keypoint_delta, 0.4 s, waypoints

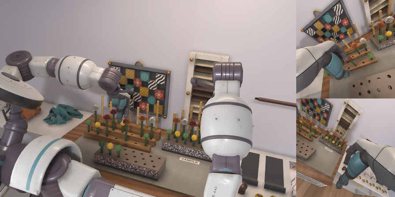R 274 490 995, 0 100 0, 36 0 93, 119, tips 21 -14 152, 30 130 154, 6 130 155. L -96 653 1352, -1 100 -2, -24 -2 -97, 38, tips 21 -29 153, 34 -87 154, 9 -87 154. Base. Camera 860, 2 38 93, 100 -5 0

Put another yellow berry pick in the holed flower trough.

R500500500 L497501612500502501506499508t500500500i500500500m500500500 B500500500
